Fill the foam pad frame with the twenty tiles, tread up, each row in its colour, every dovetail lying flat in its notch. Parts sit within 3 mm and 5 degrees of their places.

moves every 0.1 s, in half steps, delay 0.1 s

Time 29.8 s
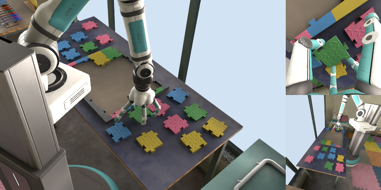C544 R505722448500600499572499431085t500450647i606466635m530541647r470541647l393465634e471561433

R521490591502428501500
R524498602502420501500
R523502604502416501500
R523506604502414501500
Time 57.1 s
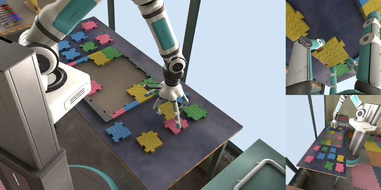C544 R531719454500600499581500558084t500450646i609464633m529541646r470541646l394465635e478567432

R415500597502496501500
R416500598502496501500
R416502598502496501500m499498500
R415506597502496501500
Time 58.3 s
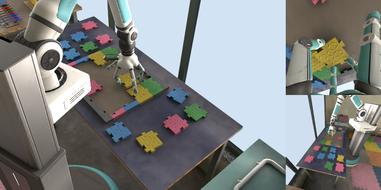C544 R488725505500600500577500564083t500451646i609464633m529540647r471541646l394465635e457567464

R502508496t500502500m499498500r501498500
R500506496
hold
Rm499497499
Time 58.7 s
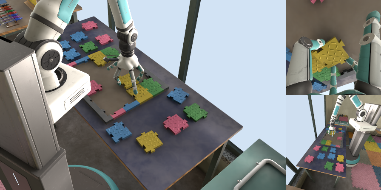C544 R488726505500600500577500563082t500451647i609464633m529540647r471540646l394465635e458568465

Rt500503499
hold
hold
R501502498502498501500
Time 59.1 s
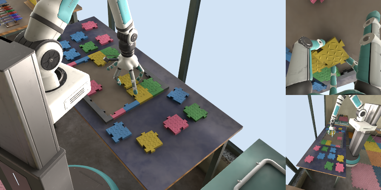C544 R488726505500600500577500563081t500451646i609464633m529539646r471540646l394465635e458568465

R500504500
R500508500502500501500
R498508499
R499506497
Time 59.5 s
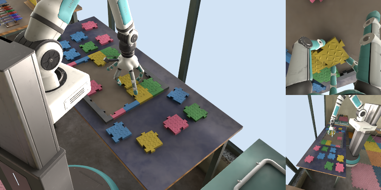C544 R488727505499600501577500564081t500452646i609464633m529539646r471540646l394465635e458569465

R501504498
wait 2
R499500497
Rt500502500m498499500r501499500
hold
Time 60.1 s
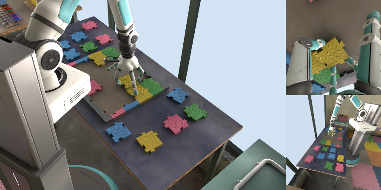C544 R488728505500600501577500564081t500452646i609464633m529539646r471539646l394465635e459569466

hold
R499504497
R499510497
R499512497
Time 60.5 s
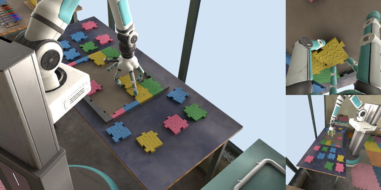C544 R488728505500600501577500564081t500452646i609464633m528540646r472539646l394465635e459569466

R499510497t500501500m500498500
R497508496m500499500
Rt500499500m500501500r500501500
Rm500501500r499501500
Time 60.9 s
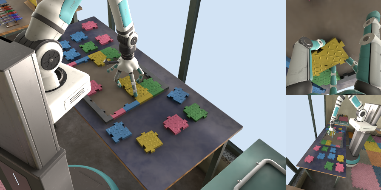C544 R488730505500600501577500564081t500452646i609464633m528540646r472539646l394465635e460571467

Rt500499500m501501500
Rt500499500m501501500r498502500
R502498496t500497500m502503500r497503500
R502490496t500494500i501500499m504505500r496505500l498499498
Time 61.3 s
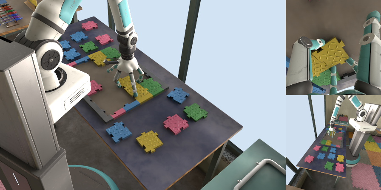C544 R488730505500600501577500564084t500450646i609464633m528541646r471541646l394465635e460571467

R500482496t500498500i502500498m502501500r499501500l496499497
R503470495t500497500i503499498m503502500r498502500l495499496
R513462489t500495500i504499496m504504500r497504500
R539460476t500492500m505506500r495507500l497499497
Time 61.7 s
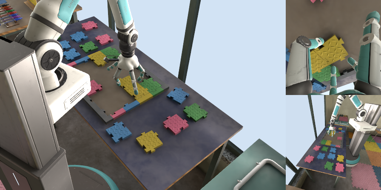C544 R489725505500600501577500564092t500446646i609464632m532544646r468544646l390464632e458568465

R563468460t500493500
R592482445
R612492434
R620498427m501501500
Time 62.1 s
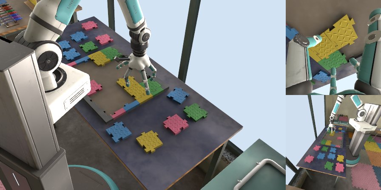C544 R504719496499600501577500564107t500438646i612464629m536549646r464550646l388464630e462565457

R620500427
R620502427498502499500
R621502425
R621506425
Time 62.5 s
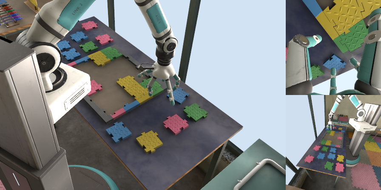C544 R531719481499600500577500563108t500438646i612464629m536550646r464550646l388463629e474569447

R619512429
R613516432
R601516437
R577516451499500497500
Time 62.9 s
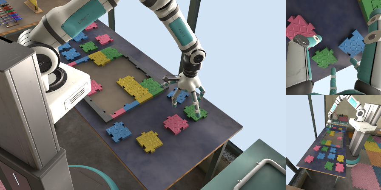C544 R556722466499600500577501563108t500438646i612464629m536550646r464550646l388463629e487579439

R551516466
R526512482
R509508491
R501508498
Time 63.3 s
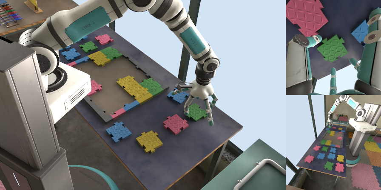C544 R566725460499600500578500563108t500438646i612464629m536550646r464550646l388463629e493586435

R498506499
R496504498
hold
hold
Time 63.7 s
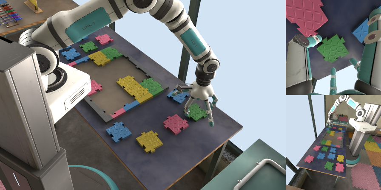C544 R567726460500600500577500563108t500438646i612464629m536550646r464550646l388463629e494587435

hold
hold
hold
R496500500
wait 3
R496506498
R496514498
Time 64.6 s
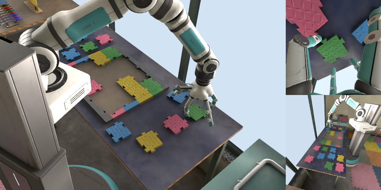C544 R566726460500600500577500563108t500438646i612464629m536550646r464550646l388463629e493587436

R496520498
R496524498t500502500m499498500r501498500
R496520498t500505500m497496500r503496500
R498514499t500505500m497496500
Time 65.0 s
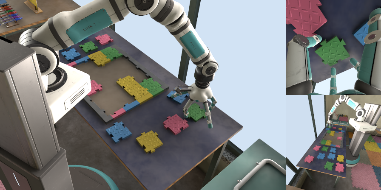C544 R566730460500600500578500563107t500438646i612464629m536550646r464550646l388463629e495590436

Rt500505500m497496500r503496500
Rt500501500m499500500r500499500
Rt500502500i498500502m499498500r501498500l502501502
Ri497501503l504501503
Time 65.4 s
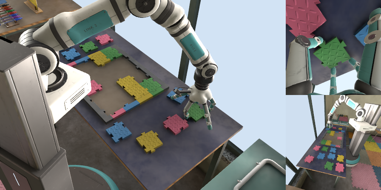C544 R566732460500600500578500563098t500443646i612464629m533546646r466546646l388463629e495591436

Ri496501504m499498500r502498500l504501504
R497498496t500503500i495502504l504501503
R497490496i497501502m498498500l503501503
R496478498l503501502
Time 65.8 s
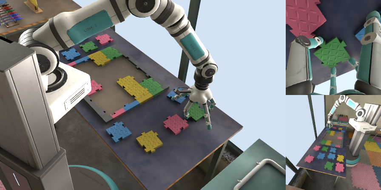C544 R566731460500600500578500563096t500444647i607465634m533546647r467546646l392465633e495591436

R495464502i499500501r501498500
R490454506500494500500
R476456519500478500500m499498500
R460464535502460501500
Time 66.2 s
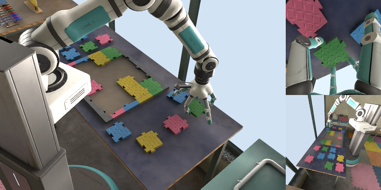C544 R565723461500600500575500566095t500445647i606465635m532545647r467545647l394465635e493586436

R441478554502440501500
R426490569500426500500
R416498577500418500500
R413498580500416500500
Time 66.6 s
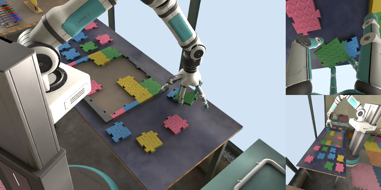C544 R552719474500600500537500593095t500445647i606465635m532545647r467545647l394465635e486578441

R413498580502414501500
R415500579502414501500
R415500579502414501500t500503500m499498500r501498500l500500501
R415498579500416500500
